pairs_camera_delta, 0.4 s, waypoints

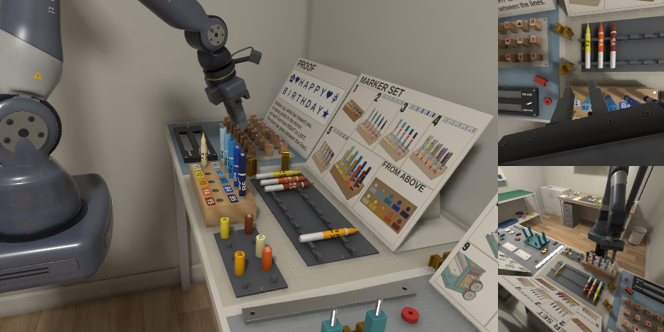R -23 -106 895, 29 73 62, 53 41 -74, 26. Base. Camera 441, 2 -91 -41

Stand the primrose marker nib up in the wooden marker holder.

position x=+73 y=+54 z=+56 rotation rx=-14.1 ry=-2.0 rz=+24.6 | base forward=+0 left=+0 turn_left=+0.0
